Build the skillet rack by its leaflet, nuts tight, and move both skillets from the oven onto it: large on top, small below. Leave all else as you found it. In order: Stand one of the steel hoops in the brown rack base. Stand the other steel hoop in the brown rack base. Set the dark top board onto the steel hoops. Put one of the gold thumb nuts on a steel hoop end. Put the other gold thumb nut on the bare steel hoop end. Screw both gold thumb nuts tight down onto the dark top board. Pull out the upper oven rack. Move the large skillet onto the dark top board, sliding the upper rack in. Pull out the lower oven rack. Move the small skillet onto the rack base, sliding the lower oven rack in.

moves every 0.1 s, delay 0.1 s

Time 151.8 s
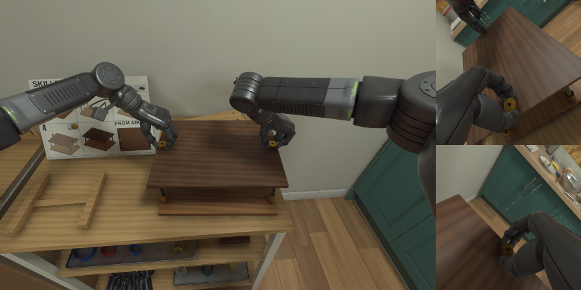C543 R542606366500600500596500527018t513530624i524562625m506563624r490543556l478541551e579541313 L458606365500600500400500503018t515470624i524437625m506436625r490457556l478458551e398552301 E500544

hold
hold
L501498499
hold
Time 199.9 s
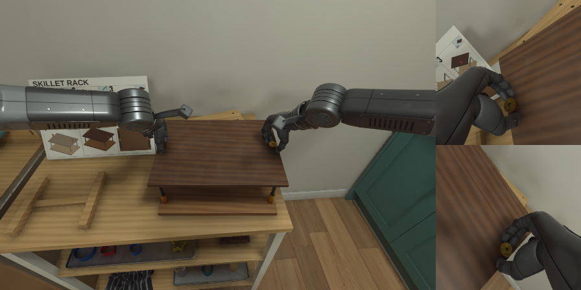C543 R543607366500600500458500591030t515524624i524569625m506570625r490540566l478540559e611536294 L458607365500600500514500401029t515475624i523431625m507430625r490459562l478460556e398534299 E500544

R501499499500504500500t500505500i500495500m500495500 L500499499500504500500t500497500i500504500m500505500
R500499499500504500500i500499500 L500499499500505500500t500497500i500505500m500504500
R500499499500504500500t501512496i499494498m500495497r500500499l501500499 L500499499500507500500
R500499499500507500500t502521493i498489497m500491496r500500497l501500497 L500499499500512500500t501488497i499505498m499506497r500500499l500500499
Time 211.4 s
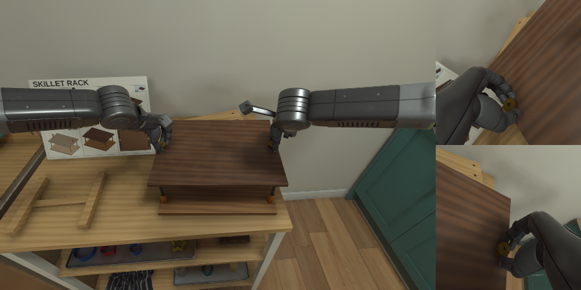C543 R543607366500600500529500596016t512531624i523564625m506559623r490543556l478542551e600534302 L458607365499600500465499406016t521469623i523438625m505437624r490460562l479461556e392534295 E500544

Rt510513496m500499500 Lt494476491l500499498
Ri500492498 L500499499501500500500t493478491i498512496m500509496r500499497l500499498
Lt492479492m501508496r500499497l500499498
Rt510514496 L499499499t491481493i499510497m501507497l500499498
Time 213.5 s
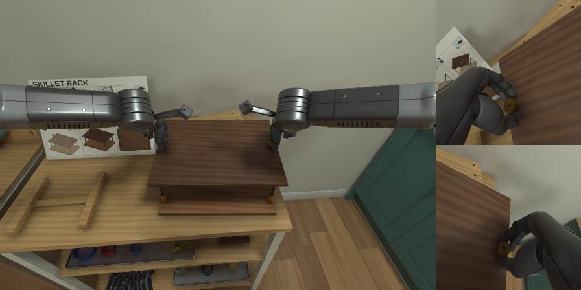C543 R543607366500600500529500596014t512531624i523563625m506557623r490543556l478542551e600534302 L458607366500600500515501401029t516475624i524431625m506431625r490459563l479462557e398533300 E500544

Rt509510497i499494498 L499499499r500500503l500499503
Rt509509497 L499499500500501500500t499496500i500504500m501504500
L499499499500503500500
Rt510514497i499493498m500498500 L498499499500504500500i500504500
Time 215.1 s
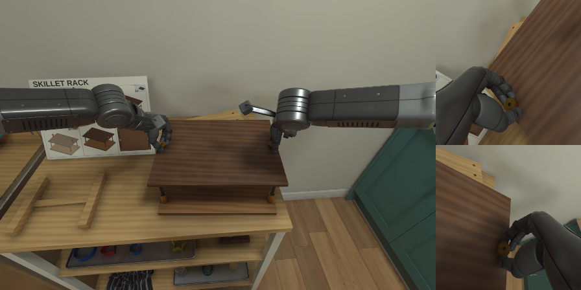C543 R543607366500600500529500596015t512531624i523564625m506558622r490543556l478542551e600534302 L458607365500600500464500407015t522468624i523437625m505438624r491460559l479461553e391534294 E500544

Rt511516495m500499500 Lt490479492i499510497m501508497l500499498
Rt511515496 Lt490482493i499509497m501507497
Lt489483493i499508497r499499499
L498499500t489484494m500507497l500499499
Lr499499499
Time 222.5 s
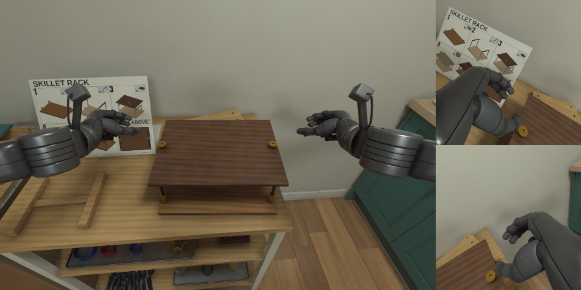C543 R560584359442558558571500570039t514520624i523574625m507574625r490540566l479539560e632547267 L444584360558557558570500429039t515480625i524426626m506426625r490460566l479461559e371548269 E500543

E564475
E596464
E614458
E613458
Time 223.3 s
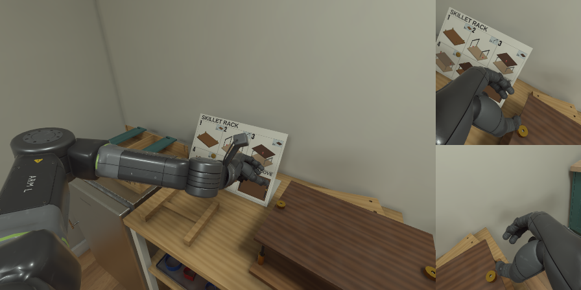C529 R627589293490558581599500512039t514520624i523574625m507574625r490540566l479539560e627553176 L535589365581557510512500401039t515480625i524426626m506426625r490460566l479461559e422554338 E538529

hold
hold
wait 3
B495502498
B487505495
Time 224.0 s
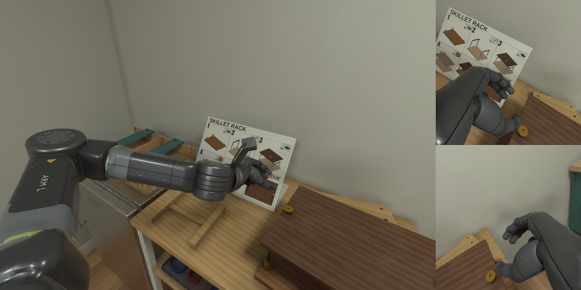C529 R627590292490558581599501512039t514520624i523574625m507574625r490540566l479539560e626553175 L536590365581557510512500401039t515480625i524426626m506426625r490460566l479461559e422554338 E538529

B477508491
B467511488
B459514485
B451517482
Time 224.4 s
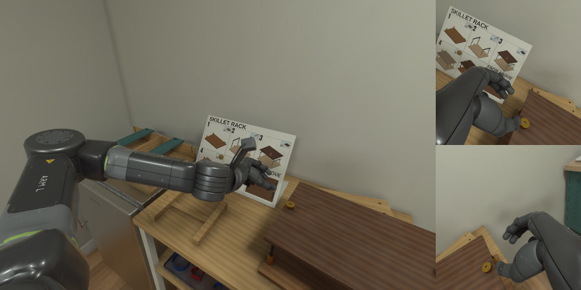C529 R626590292490558581599501512039t514520624i523574625m507574625r490540566l479539560e626553174 L535589364581558510512500401039t515480625i524426626m506426625r490460566l479461559e420554337 E538529

B446519479
B441521477
B438523476
B437523476
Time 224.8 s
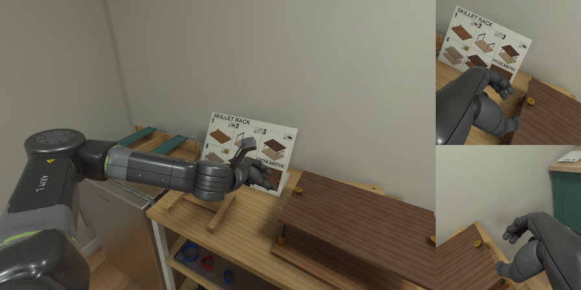C529 R627589292490558581599500512039t514520624i523574625m507574625r490540566l479539560e627553176 L536589365581557510512500401039t515480625i524426626m506426625r490460566l479461559e422554338 E538529

B435524475
B436523475
B439522476
B442521478
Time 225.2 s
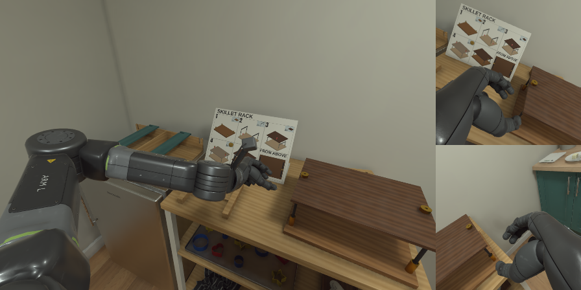C529 R627589293490558581599500512039t514520624i523574625m507574625r490540566l479539560e628553176 L536589365581557510512500401039t515480625i524426626m506426625r490460566l479461559e423554339 E538529

B446519480
B453517482
B461514485
B469511488
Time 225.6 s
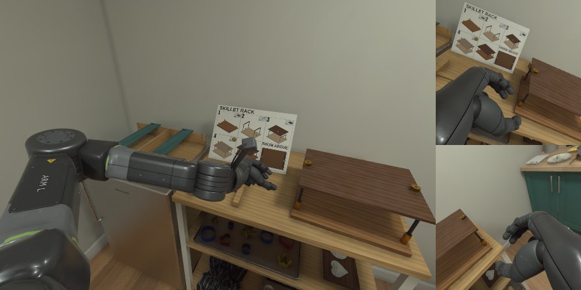C529 R627589293490557581599500512039t514520624i523574625m507574625r490540566l479539560e626553175 L536589365581557510512500401039t515480625i524426626m506426625r490460566l479461559e422554338 E538529

R503501502500500500500 B478507492
B488504495
R503501501 B497500498
B501497495
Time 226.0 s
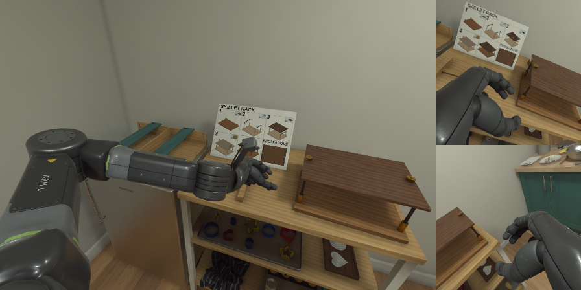C529 R628589293491557581599500512039t514520624i523574625m507574625r490540566l479539560e628553177 L536589365582557510512500401039t515480625i524426626m506426625r490460566l479461559e424554339 E538529

B502493489
B502489482
B502485475
B502481469
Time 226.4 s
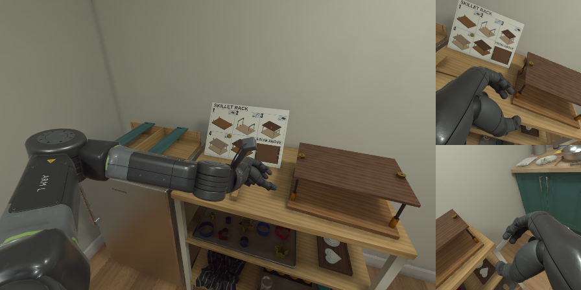C529 R627589292490558581599500512039t514520624i523574625m507574625r490540566l479539560e627553173 L536590364581557510512500401039t515480625i524426626m506426625r490460566l479461559e425554338 E538529

B502478463
B503475458
B504471452
B504468447
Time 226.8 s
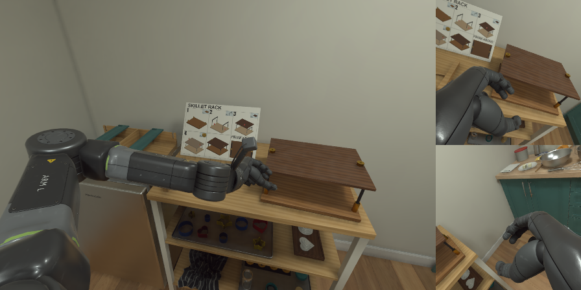C529 R627589292490558581599500512039t514520624i523574625m507574625r490540566l479539560e627553175 L536589365581557510512500401039t515480625i524426626m506426625r490460566l479461559e423554338 E538529

B504465442
B505462436
B505459432
B504457428
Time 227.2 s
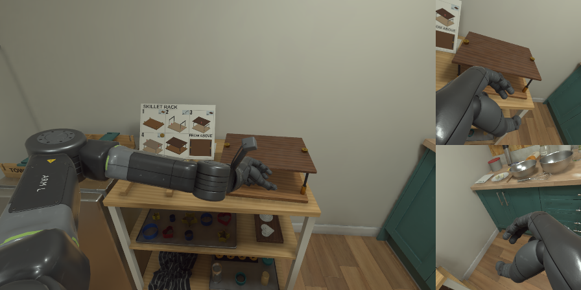C529 R627589292490558581599500512039t514520624i523574625m507574625r490540566l479539560e627553175 L536589365581557510512500401039t515480625i524426626m506426625r490460566l479461559e423554338 E538529

B504455426
B505453422
B505451418
B505450416
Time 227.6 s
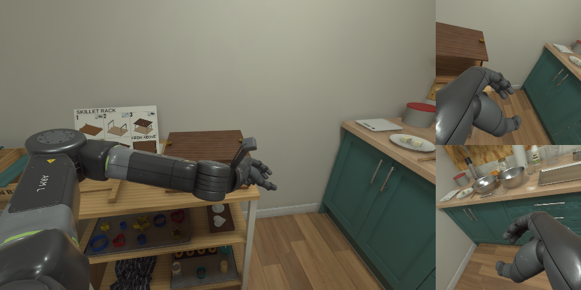C529 R627589292490558581599500512039t514520624i523574625m507574625r490540566l479539560e628553170 L536589364581557510512500401039t515480625i524426626m506426625r490460566l479461559e428554339 E538529

B505449417
B505448414
B504448414
B504447412
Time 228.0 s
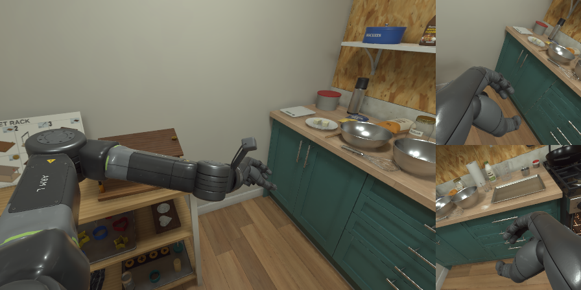C529 R627590292490558581599500512039t514520624i523574625m507574625r490540566l479539560e627553169 L536590364581557510512500401039t515480625i524426626m506426625r490460566l479461559e428554339 E538529

B505447413
B505449415
B505449415
B504451417
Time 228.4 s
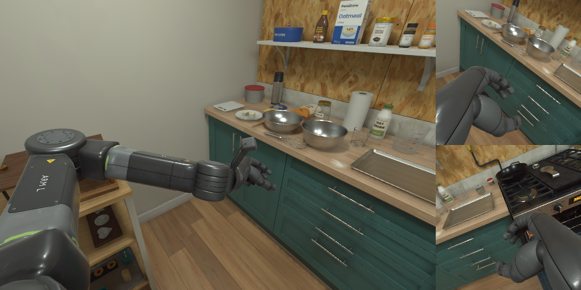C529 R627590292490557581599500512039t514520624i523574625m507574625r490540566l479539560e627553170 L536589364581557510512500401039t515480625i524426626m506426625r490460566l479461559e428554339 E538529

B504452420
B505453422
B505455426
B504457429
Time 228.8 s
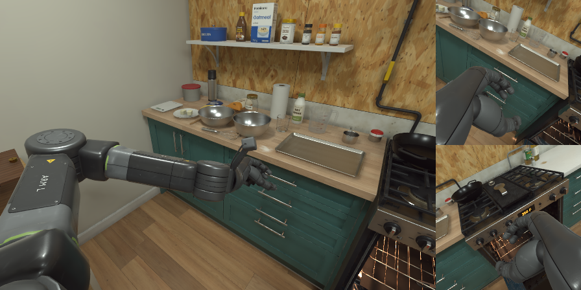C529 R627589292490557581599500512039t514520624i523574625m507574625r490540566l479539560e627553171 L536589365581557510512500401039t515480625i524426626m506426625r490460566l479461559e427554339 E538529

B504459432
B505462436
B504465441
B504467445
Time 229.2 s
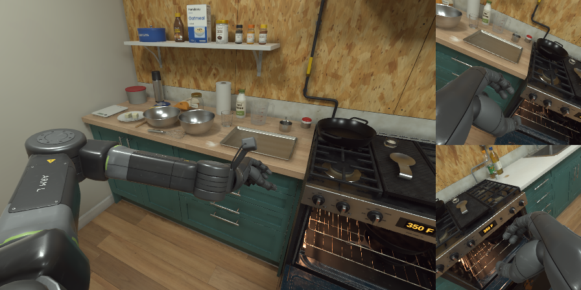C529 R627589292490557581599500512039t514520624i523574625m507574625r490540566l479539560e627553172 L536589365581557510512500401039t515480625i524426626m506426625r490460566l479461559e426554339 E538529

B504471452
B504474457
B503477462
B502481469
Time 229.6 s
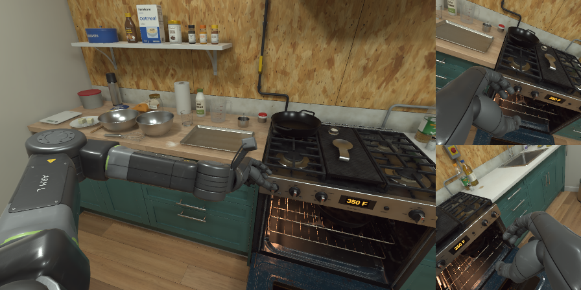C529 R627590292490557581599500512039t514520624i523574625m507574625r490540566l479539560e627553174 L536589365581558510512500401039t515480625i524426626m506426625r490460566l479461559e424554339 E538529

B502485474
B502489481
B501493487
B500496494
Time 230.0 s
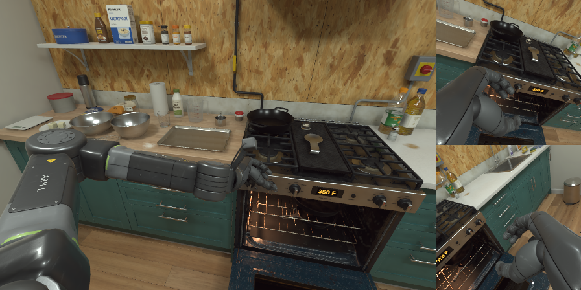C529 R627590293490557581599500512039t514520624i523574625m507574625r490540566l479539560e626553176 L536589365581557510512500401039t515480625i524426626m506426625r490460566l479461559e422554339 E538529

hold
hold
hold
hold
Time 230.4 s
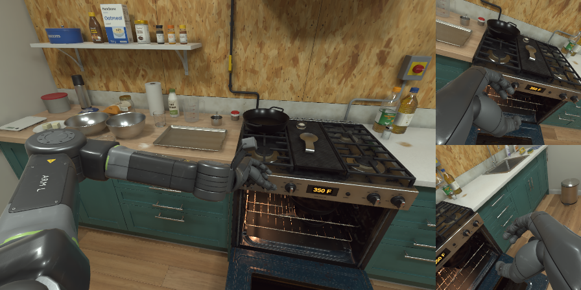C529 R627589292490557581599500512039t514520624i523574625m507574625r490540566l479539560e627553176 L536589365581557510512500401039t515480625i524426626m506426625r490460566l479461559e422554338 E538529

hold
B502500498
B509499488
B522496472
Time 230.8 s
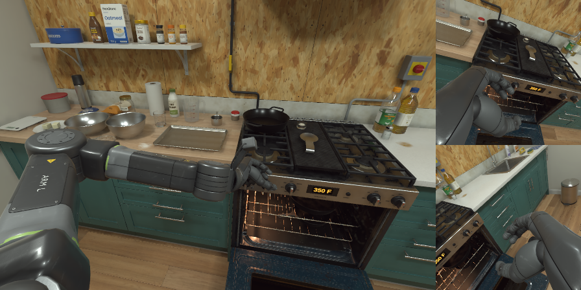C529 R627589293490557581599500512039t514520624i523574625m507574625r490540566l479539560e627553176 L536589365581557510512500401039t515480625i524426626m506426625r490460566l479461559e424554340 E538529

B535493455
B546491442
B552490434
B553489433
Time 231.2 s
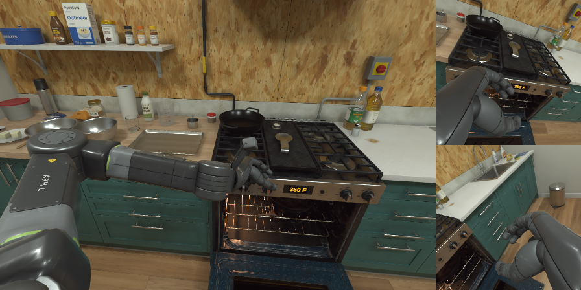C529 R628589293491557581599500512039t514520624i523574625m507574625r490540566l479539560e629553176 L537589365581557510512500401039t515480625i524426626m506426625r490460566l479461559e429554343 E538529

B552489434
B545491442
B535493454
B522495471
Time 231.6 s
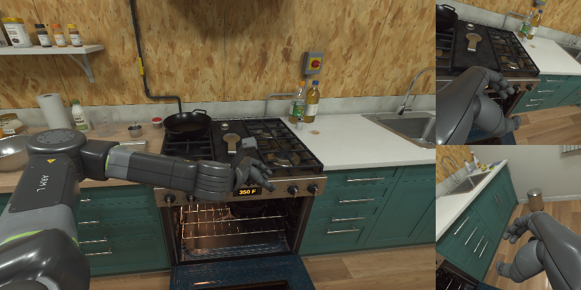C529 R626590292490558581599500512039t514520624i523574625m507574625r490540566l479539560e625553174 L535590364581558510512500401039t515480625i524426626m506426625r490460566l479461559e420554337 E538529

B510498487
hold
hold
hold
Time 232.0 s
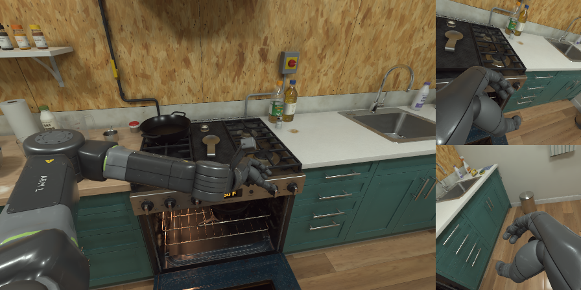C529 R626589292490557581599500512039t514520624i523574625m507574625r490540566l479539560e626553175 L535589364581557510512500401039t515480625i524426626m506426625r490460566l479461559e421554338 E538529

hold
hold
hold
hold
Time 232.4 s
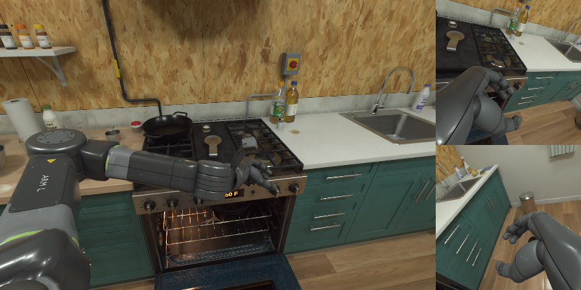C529 R627589292490557581599500512039t514520624i523574625m507574625r490540566l479539560e627553176 L536589365581557510512500401039t515480625i524426626m506426625r490460566l479461559e422554338 E538529

hold
hold
hold
R500500500 L500500500
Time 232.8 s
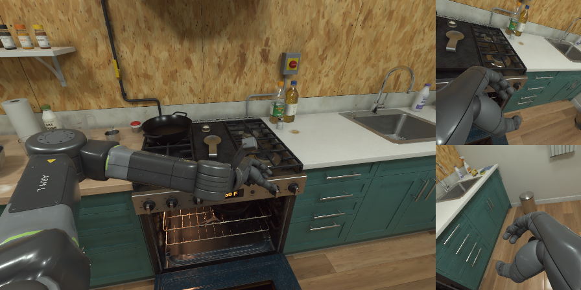C529 R627589292490557581599500512039t514520624i523574625m507574625r490540566l479539560e627553176 L536589365581557510512500401039t515480625i524426626m506426625r490460566l479461559e422554338 E538529

R500504500e501511500 L500504500e499511500
R500508500e501511499 L500508500e499522500
R500514499e500529498 L499514499e499529499
R499515500e500535498 L500516499e499530500
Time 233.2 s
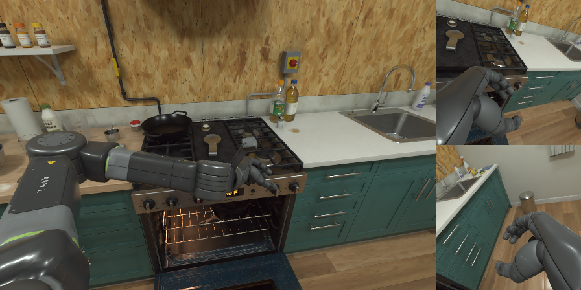C529 R627588292490557581599500512039t514520624i523574625m507574625r490540566l479539560e627554175 L536589364581557510512500401039t515480625i524426626m506426625r490460566l479461559e422557338 E538529

R500524499e500539498 L500522500e499533500
R500524500e500532500 L500524500e499533500
R500525500e501531500 L500524500e499531500
R500521500500500500500e501529500 L500522500e500529501
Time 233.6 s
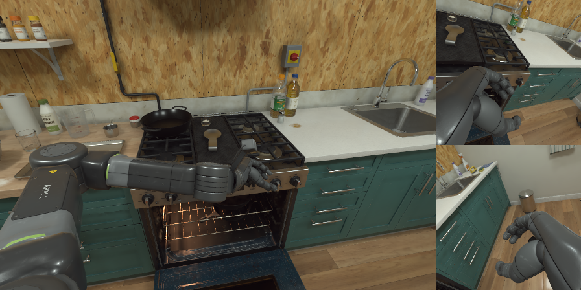C529 R626591291490558581599500512039t514520624i523574625m507574625r490540566l479539560e626563174 L535591363581557510512500401039t515480625i524426626m506426625r490460566l479461559e421564337 E538529

R500521500e501529500 L500521500500500500500e500529501
R500521499e501528500 L500521500e500528501
R500521500e501527500 L500521500e500528501
R500519500e501526500 L500520500e500526501
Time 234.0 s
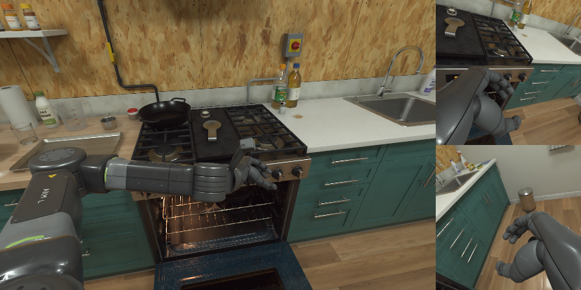C530 R624591289490558581599500512039t514520624i523574625m507574625r490540566l479539560e625564172 L533591361581558510512500401039t515480625i524426626m506426625r490460566l479461559e419565335 E538529

R500520500e501526501 L500520499e500525502
R500519500e502525501 L500519500e500525502
R500521500e502527501 L500521500499500500500e500528502
R500521500e502528501 L500521500e501528502
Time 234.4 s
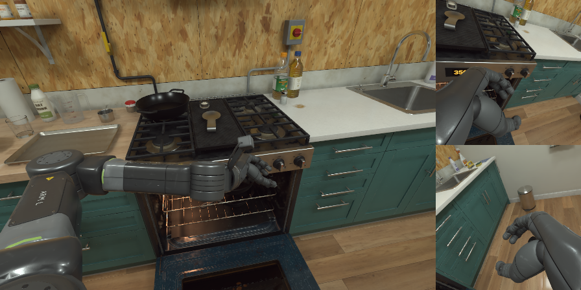C532 R622590286490558581599500512039t514520624i523574625m507574625r490540566l479539560e623565169 L531590358581558510512500401039t515480625i524426626m506426625r490460566l479461559e417566333 E538529

R500521500500500501500e502527501 L500520500e501527502
R500522500e502527501 L500521500e501527502
R500521500e502526501 L500522500e500526502
R500520500e503525501 L500521500e501525503
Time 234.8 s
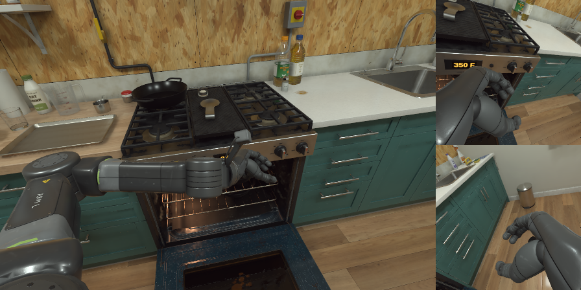C533 R619590283490558581599501512039t514520624i523574625m507574625r490540566l479539560e622567166 L528590355581558509512499401039t515480625i524426626m506426625r490460566l479461559e414569330 E538529

R500521500e503526502 L500521500e501527503
R500520500e503527502 L500520500e501528503
R500521499e503527502 L500521500e501528503
R499522499e503528502 L500522499e501528504
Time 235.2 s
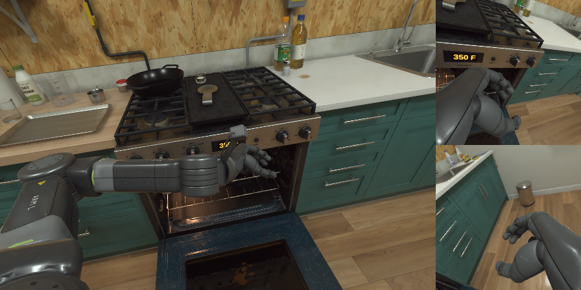C535 R615588278489558581599501512039t514520624i523574625m507574625r490540566l479539560e619566162 L524588350581558510513499401039t515480625i524426626m506426625r490460566l479461559e410568326 E538529

R499524500e503530502 L500523499e501530504
R499521500e503528502 L499521499e501529504
R500521499e504528502 L499521499e501529504
R500521499e504529502 L499521499e501530504
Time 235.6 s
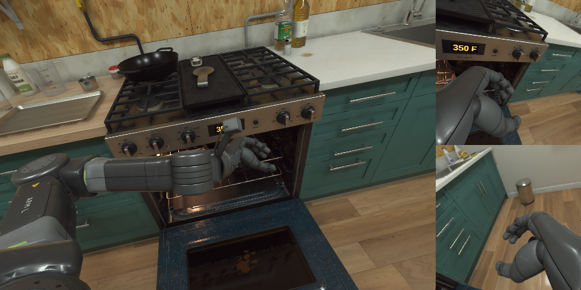C538 R611585274489558581599501513039t514520624i523574625m507574625r490540566l479539560e617567158 L519585345581558510513499401039t515480625i524426626m506426625r490460566l479461559e406569322 E538529

R499522500e504533503 L500522499e502534504
R499520501e502541505 L501520500e505544503
R501520501499500500500e502542505 L501520501500500501500e506545503
R502521501498500501500e503534505 L501521502499500501500e505535504
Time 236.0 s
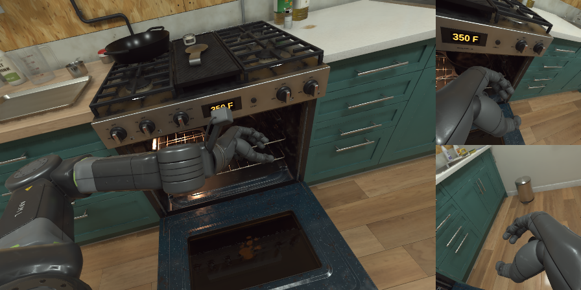C541 R605581268488558580599501514039t514520624i523574625m507574625r490540566l479539560e613568153 L513581338580558511514499401039t515480625i524426626m506426625r490460566l479461559e401570315 E538529

R501516501e503519504 L501516501499500501500e503519504
R500507500e502507501 L500508500e501507502
L499501499
hold
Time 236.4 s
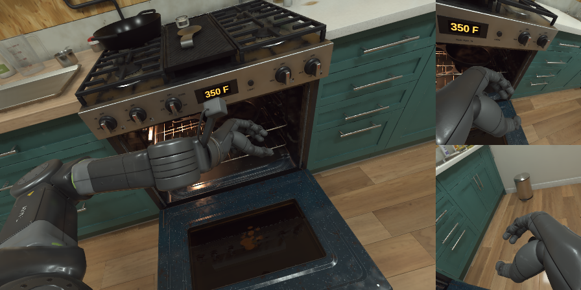C542 R604580266487559580599502514039t514520624i523574625m507574625r490540566l479539560e612567152 L510580336580559511515498401039t515480625i524426626m506426625r490460566l479461559e399570313 E538529

hold
hold
hold
Lt503499500i500497500m500499500
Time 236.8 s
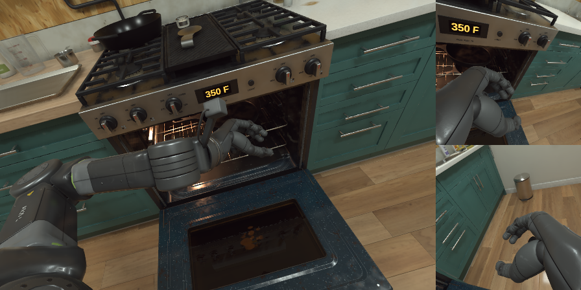C542 R604580266487559580599502514039t514520624i523574625m507574625r490540566l479539560e612567152 L511580336580559511514498401039t515480625i524426626m506426625r490460566l479461559e400570313 E538529

Lt526489499i501481499m500489502r500501504l500501501
Lt547466488i502457491m500471503r499496528l500501513
Lt550446471i502445481m499438490r494458553l493483538
Lt527435457i502452475m498435478r491405535l483441540
